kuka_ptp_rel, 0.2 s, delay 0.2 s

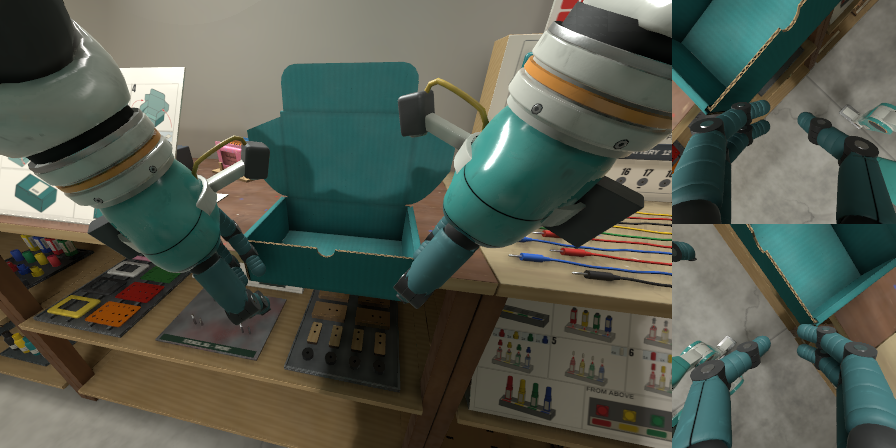R joints 53 39 -46 132 49 -101 121, 378 -67 923, 35 19 -92, 74 -65 15, 27, tips 0 -23 146, 12 22 147, -12 21 146. L joints 97 60 -105 131 -126 49 -43, 391 102 889, 33 -25 -91, -82 -55 -15, 28, tips 0 23 145, 12 -22 147, -12 -22 147. Torso joints 486. Base. Head 3 29. Camera 199 5 1070, 88 4 -48, 5 -100 0

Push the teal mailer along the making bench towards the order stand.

R: PTP_REL {A1 -0.66, A2 0.01, A3 -0.59, A4 -1.31, A5 -0.94, A6 1.48, A7 -0.94}
L: PTP_REL {A1 0.00, A2 0.09, A3 0.00, A4 0.10, A5 0.00, A6 0.01, A7 0.00}
L: GRIP(28.1)
